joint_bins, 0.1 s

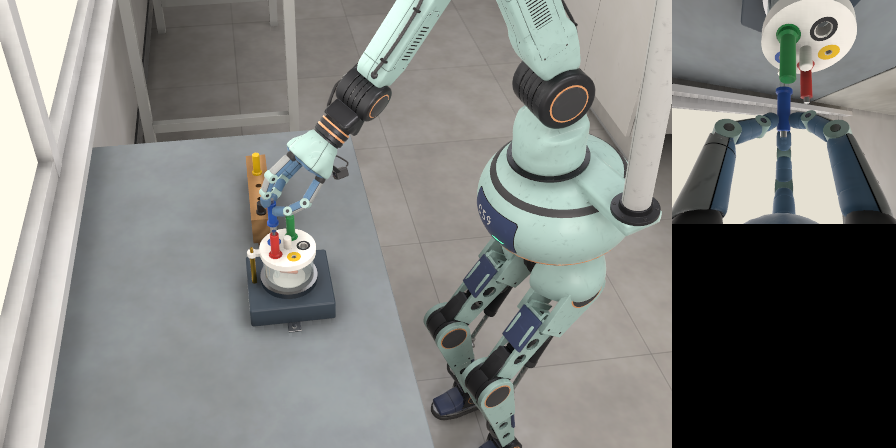R joints 5 13 127 -34 -19 -37, 547 0 220, 75 12 -65, 17 91 37, 12, tips 0 -15 146, 13 7 146, -11 6 145. Torso joints 273. Base. Camera 866 1035 1109, -30 -69 -66, -92 39 0

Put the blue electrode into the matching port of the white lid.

127 132 129 136 123 120 0 128 128 128 128 128 128 128 128 128 128 128 128 128
